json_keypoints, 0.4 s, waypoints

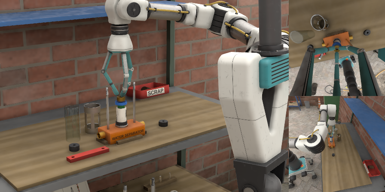R 590 -104 177, -1 1 -100, -85 -53 0, 14, tips 0 -14 199, 12 7 199, -12 7 199. Base. Camera -491 1066 637, 61 -74 -29, -77 -64 -1
{"arm": {"points": [591.0, -105.3, 296.8, 604.7, -95.1, 176.8, 575.6, -113.5, 176.9], "thumb": [0.0, -13.5, 199.3], "index": [11.7, 7.1, 199.4], "middle": [-12.0, 6.5, 199.3]}, "base": [0.0, 0.0, 0.000]}

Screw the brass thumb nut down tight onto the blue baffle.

{"arm": {"points": [590.7, -105.1, 287.2, 601.1, -90.8, 167.2, 579.3, -117.9, 167.2], "index": [12.0, 7.1, 199.0], "middle": [-12.7, 6.7, 199.6]}, "base": [0.1, -0.1, 0.000]}
